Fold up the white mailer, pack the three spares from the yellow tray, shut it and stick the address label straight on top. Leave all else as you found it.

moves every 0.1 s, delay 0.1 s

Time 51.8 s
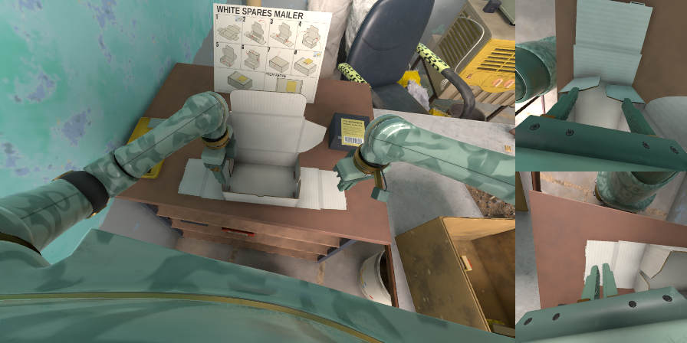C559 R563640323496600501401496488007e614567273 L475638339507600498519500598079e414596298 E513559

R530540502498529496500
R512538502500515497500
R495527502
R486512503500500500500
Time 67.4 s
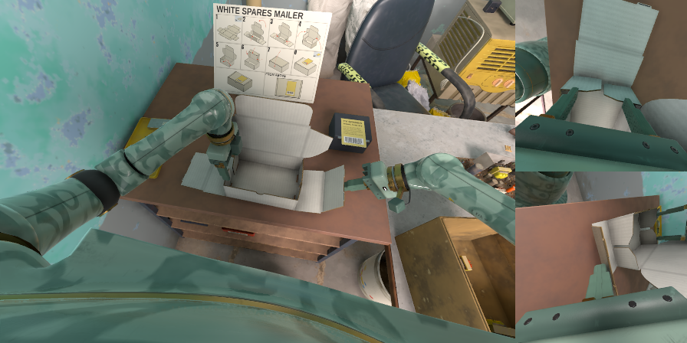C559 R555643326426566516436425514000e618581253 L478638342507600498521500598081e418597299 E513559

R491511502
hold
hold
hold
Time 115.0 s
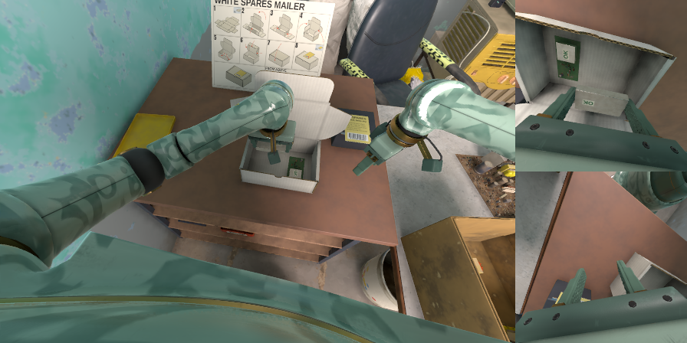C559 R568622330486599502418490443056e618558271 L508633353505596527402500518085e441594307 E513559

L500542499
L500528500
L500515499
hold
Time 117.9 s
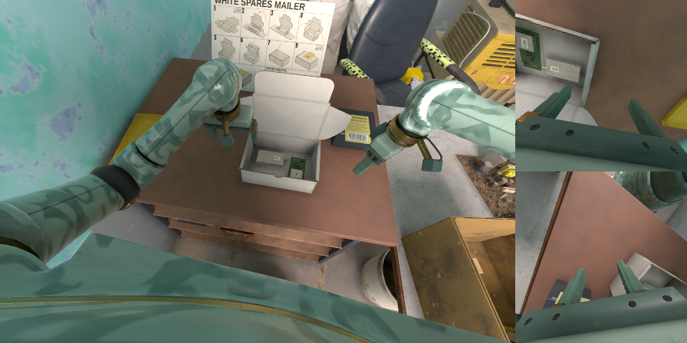C559 R568622331486599502418490443056e618558271 L474623355504598518401501512103e421597299 E513559

L433511497494497501500e457496482
L435512495494497501500e461495480
L436513494494497501500e464494479
L435514493494496502500e468494478
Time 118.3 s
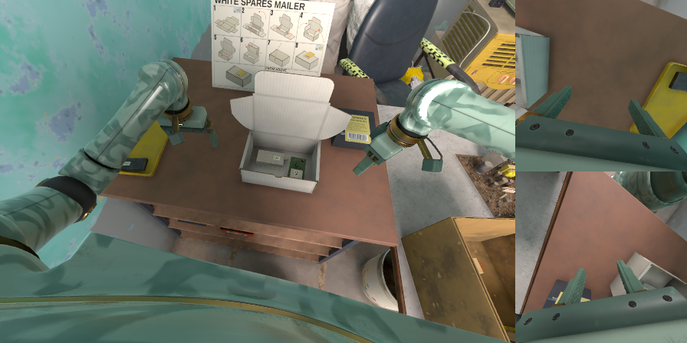C559 R568622331486599502418490443056e618558271 L446628353503600508400502508103e403595290 E513559

L436514493495496502500e472494479
L436513494495497501500e475493481
L436513494494497501500e480492484
L442512494495497501500e485493488
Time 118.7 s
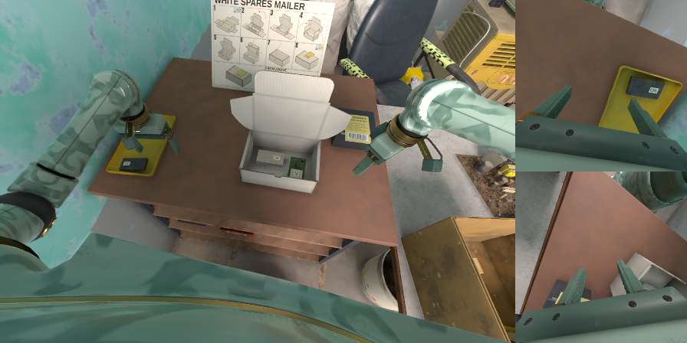C559 R568622330486599502418490443056e618558271 L418634350501600500400501503103e392592282 E513559

L454510495496498501500e489495492
L469506496497499501500e494496496
L486502499499499501500e498498499
hold
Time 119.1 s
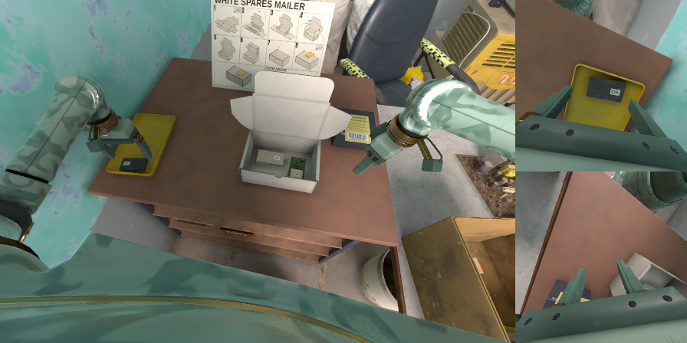C559 R568622331486599502418490443056e618558271 L400637348501600494400501500103e389590279 E513559

hold
hold
L500500499
L500501499500500500495
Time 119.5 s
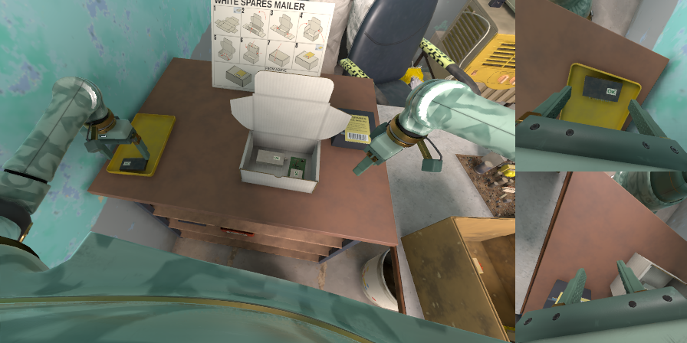C559 R568622330486599502418490443056e618558271 L400638348501600494400501500103e389590279 E513559

L499509499500498501500
L499519499500495501495
L499522499
L500519499
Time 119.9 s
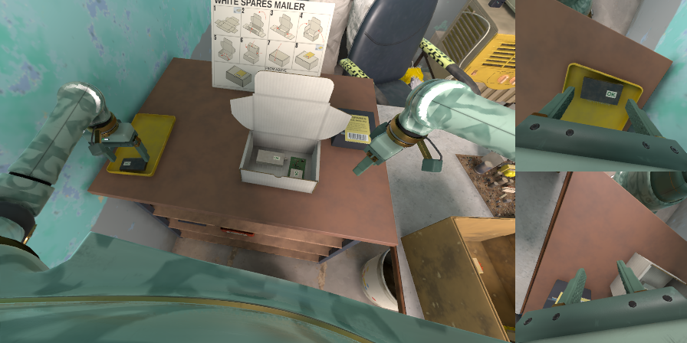C559 R568622331486599502418490443056e618558271 L400643347500600494400500495093e392593278 E513559

L500511499
L500504500
hold
L500500500500500500497
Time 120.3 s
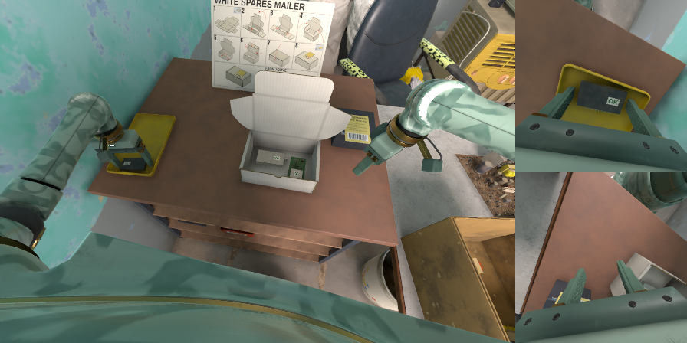C559 R568622331486599502418490443056e618558271 L399647348500600494400500495093e392594278 E513559

hold
L500500500501500500495
hold
L500500499500500500495
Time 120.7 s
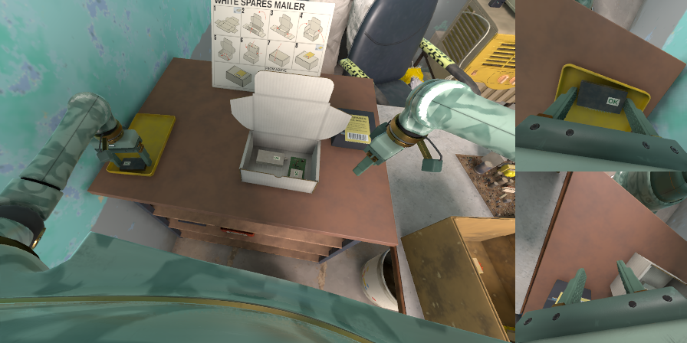C559 R568622331486599502418490443056e618558271 L399647348500600495400500495085e392594278 E513559

hold
L500500500500500500495
hold
L500500500500500500495
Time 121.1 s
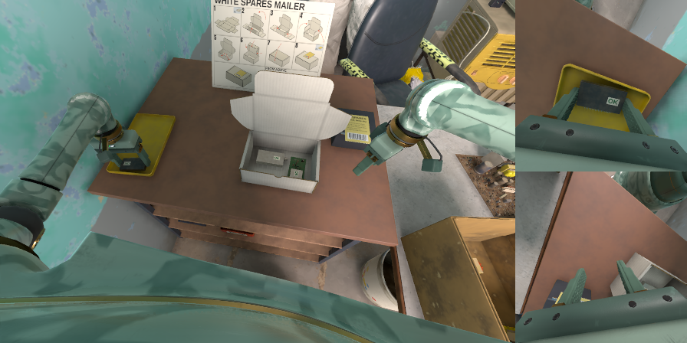C559 R568622331486599502418490443056e618558271 L399647347500600495400500495077e392594278 E513559

hold
L500496500
L500490500
L502480500
L508472499e494493504
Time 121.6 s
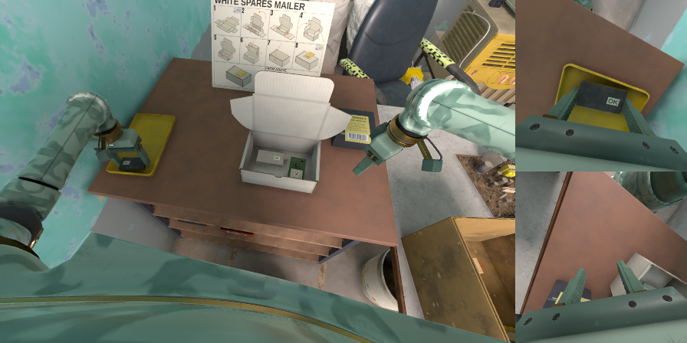C559 R568622330486599502418490443056e618558271 L400644347500600495400500495077e391592278 E513559

L528473499500501500500
L550478499499503500500
L561483498499504500500e512499519
L564485498500504499500e517501522
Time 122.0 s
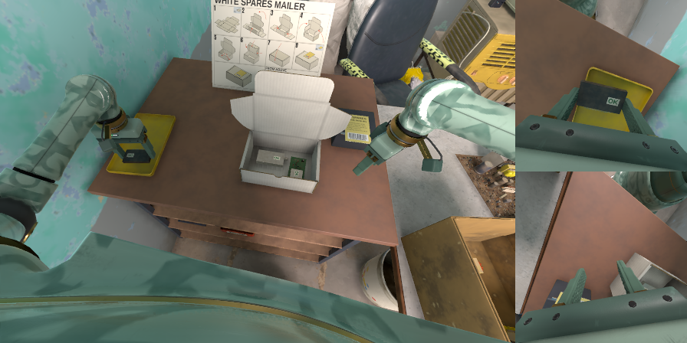C559 R568622330486599502418490443056e618558271 L415634347499600495400499498077e392591284 E513559

L565486498500504499500e520501525
L565486499500504499500e520495529
L565486499500504499500e522491532
L565486497499504499500e528493532
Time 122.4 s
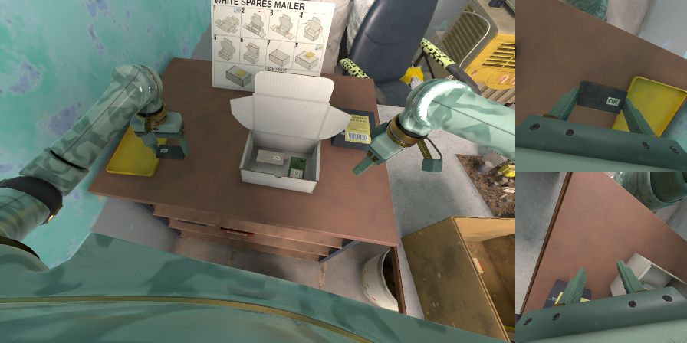C559 R568622330486599502418490443056e618558271 L443628347499600495400499504077e401589296 E513559

L564489495499504499500e532492531
L565491494500504499500e535492529
L565494492500504499500e541496523
L565497490500504499500e547501517
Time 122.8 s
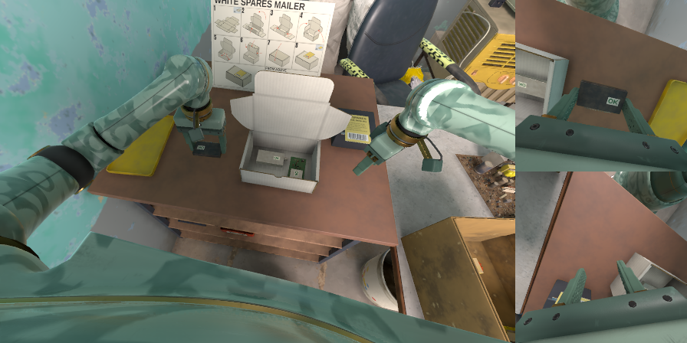C559 R568622330486599502418490443056e618558271 L470624346499600495401499510077e417586308 E513559

L565499488501504499500e551503512
L563501487501505500500e552503508
L553501489500504500500e545502504
L541500491500503499500e535501500
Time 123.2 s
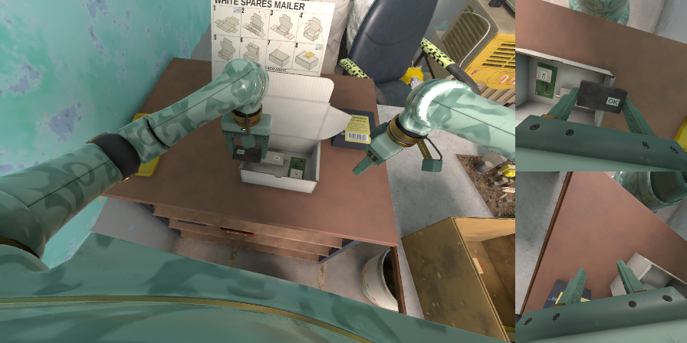C559 R568622330486599502418490443056e618558271 L498624341498600495401499517077e438587313 E513559

L522500494
L507499498
hold
hold
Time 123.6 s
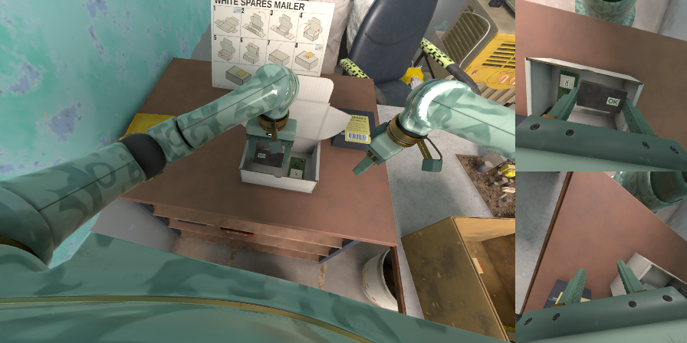C559 R568622331486599502418490443056e618558271 L506624340499600495402500518077e443587313 E513559

L500516500
L500533500
L499544500
L499546500
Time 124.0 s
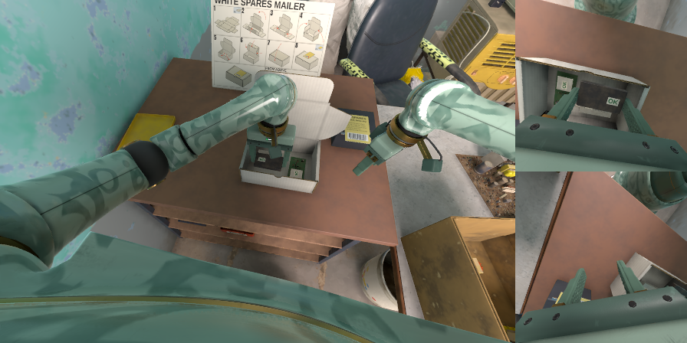C559 R568622330486599502418490443056e618558271 L506634340499600494402500518077e445593307 E513559

L500536499
L500521499
L499509499
hold
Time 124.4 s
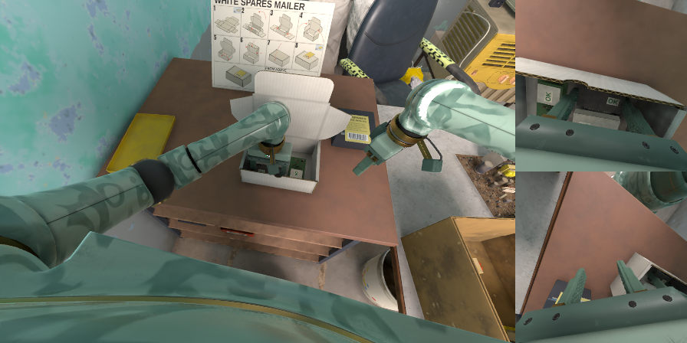C559 R568622330486599502418490443056e618558271 L506647340499600495402500518077e446596303 E513559

L500500500
L500500500
L500500500500500500510
L500500500500500500509
hold
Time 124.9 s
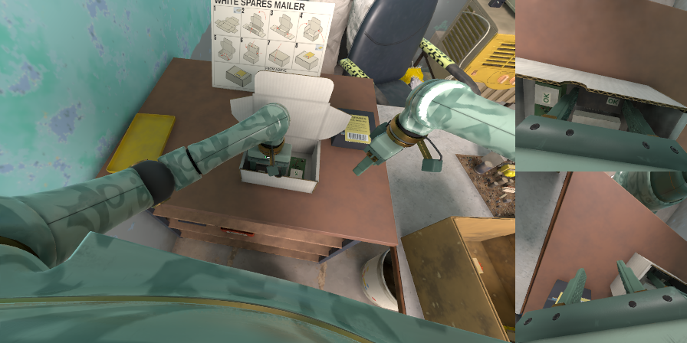C559 R568622331486599502418490443056e618558271 L506647340499600495402500518087e446596303 E513559

hold
L500499499
L500492499
L499483500
L499469500
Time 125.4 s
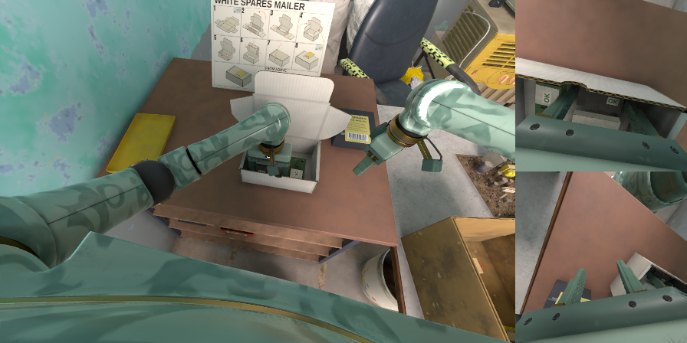C559 R568622330486599502418490443056e618558271 L506645340499600495402500518086e445596304 E513559

L499459500
L497455500e495484517
L491458502501500500500e486477521
L469472506503499500500e464480516
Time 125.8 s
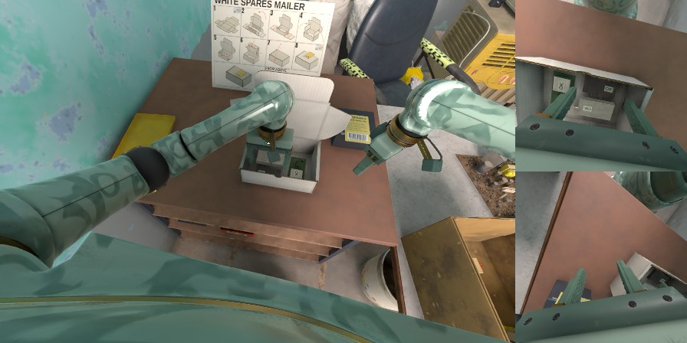C559 R568622330486599502418490443056e618558271 L505628340499600496402500518086e441588312 E513559

L447488510504498499500e447492502
L435499512505498499500e442502489
L434503513506498499500e444504480
L435503513506498499500e447503475
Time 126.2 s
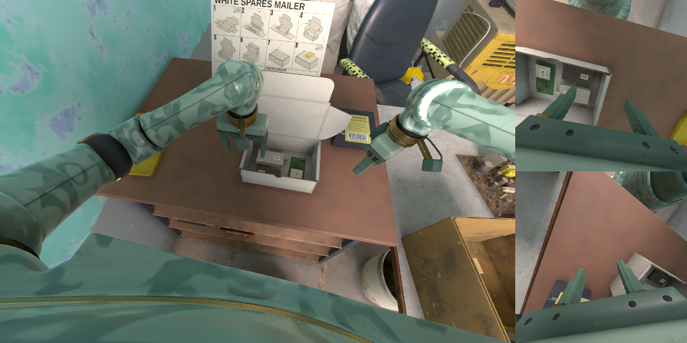C559 R568622330486599502418490443056e618558271 L483623344501600503401500516086e418587308 E513559

L434503513507498500500e450500473
L434504513507498500500e453498471
L434503513506498500500e456495469
L435503513506498499500e459491469
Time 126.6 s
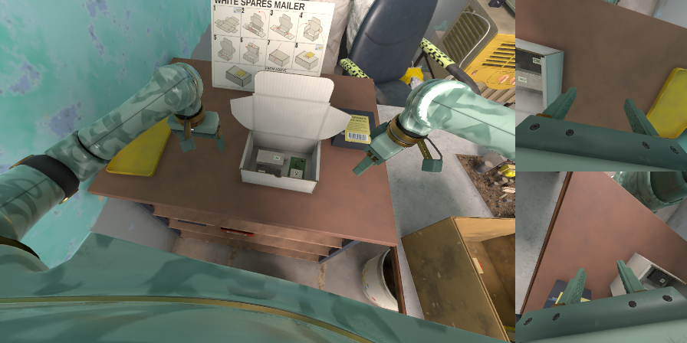C559 R568622330486599502418490443056e618558271 L454625350502599513401500513086e397587295 E513559

L435503513507498499500e462488468
L436506513507498500500e467488469
L440511512507498500500e474489471
L462521507e488499479
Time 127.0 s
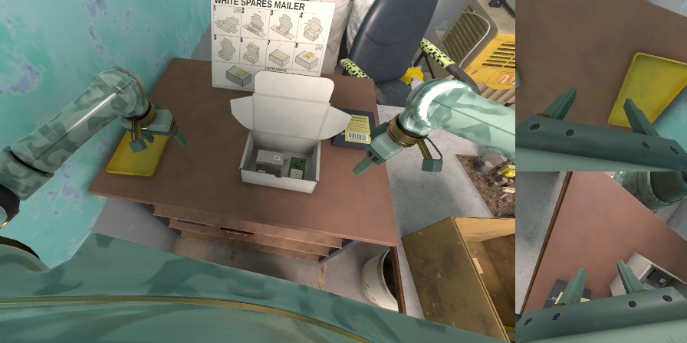C559 R568622330486599502418490443056e618558271 L425627355503597523401500510086e383582281 E513559

L483528503e501509488
L497520500
hold
L500500499501500500500
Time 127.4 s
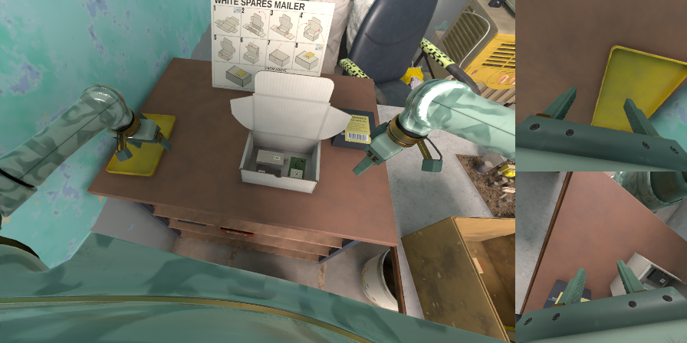C559 R568622330486599502418490443056e618558271 L418636356502597525400500510086e383584278 E513559

L500500499
hold
hold
hold
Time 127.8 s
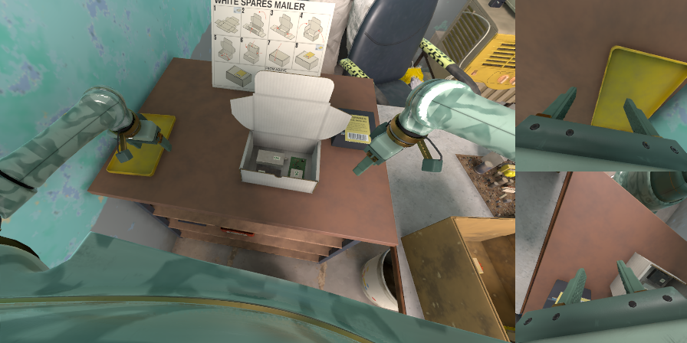C559 R568622330486599502418490443056e618558271 L418636356502597526400500510086e383584278 E513559

L501500500
L502500500
hold
hold
hold
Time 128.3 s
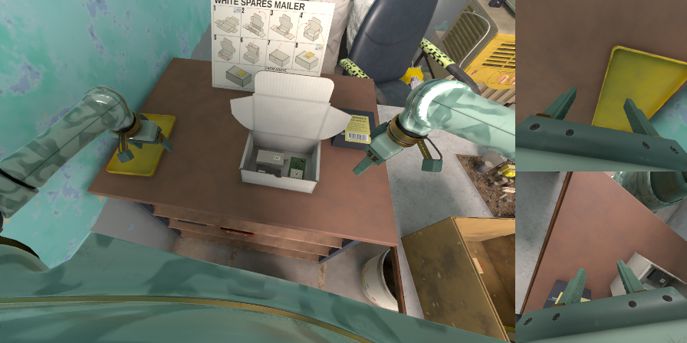C559 R568622330486599502418490443056e618558271 L418636357503597526400500510086e383584278 E513559

L499512500500499500495
L499524500
L499526499500500500495
L499521499
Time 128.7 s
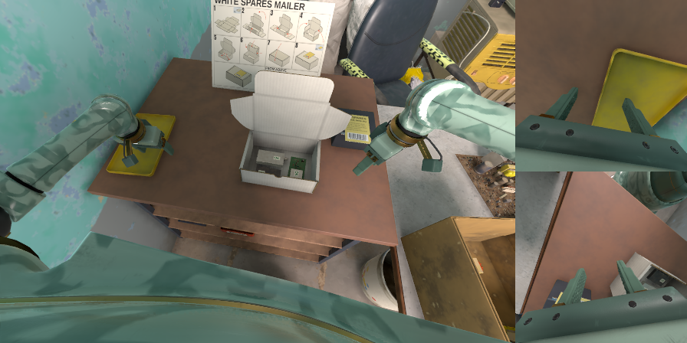C559 R568622330486599502418490443056e618558271 L418644357503597526400500509077e386588277 E513559

L500512499500500500495
hold
L500501500500500500495
hold
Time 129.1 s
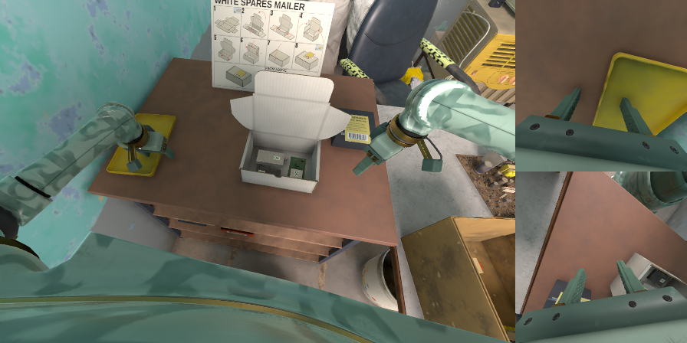C559 R568622331486599502418490443056e618558271 L418647357502597526400500509067e386589277 E513559

L500501500500500500496
hold
L500501499500500499496
hold
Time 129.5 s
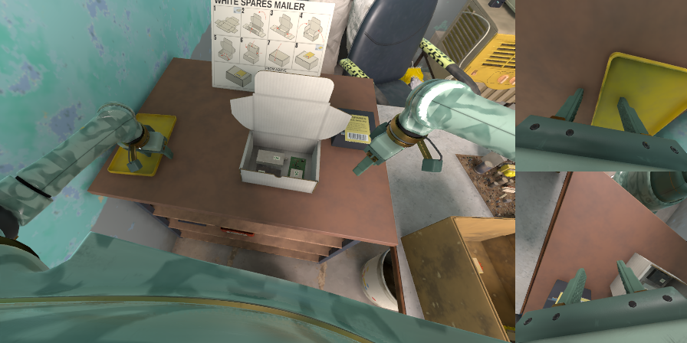C559 R568622331486599502418490443056e618558271 L418647357502597526400499509059e386589277 E513559

L500501499500500500496
hold
L500501500500500499496
hold
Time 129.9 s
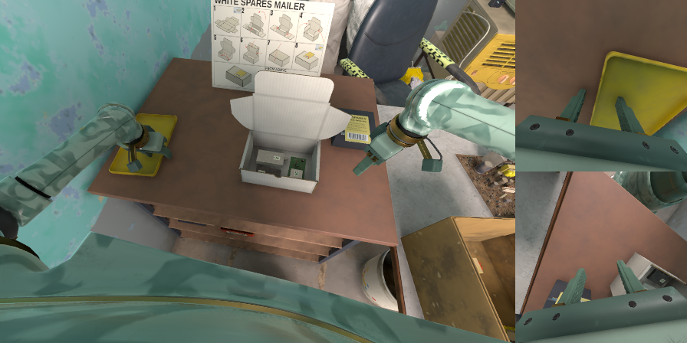C559 R568622331486599502418490443056e618558271 L418647357502596526400499509051e386589277 E513559

L500501499499500500496
hold
L500501500500500500496
hold
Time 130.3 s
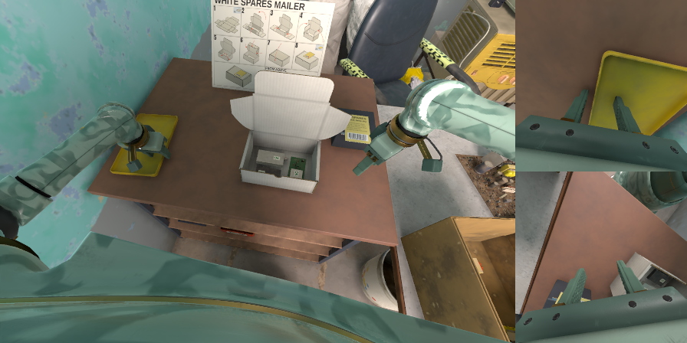C559 R568622331486599502418490443056e618558271 L418647357502597526400499509043e386589277 E513559

L500501499500500499496
hold
L500501499500500500496
hold
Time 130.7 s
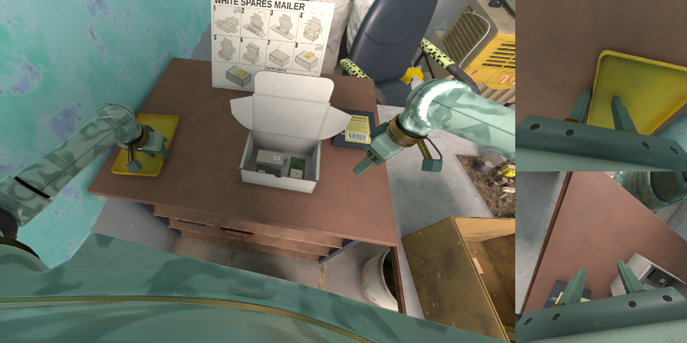C559 R568622331486599502418490443056e618558271 L418647357502596526400499509036e386589277 E513559

L500501500499500499496
hold
L500501499500500500496
hold
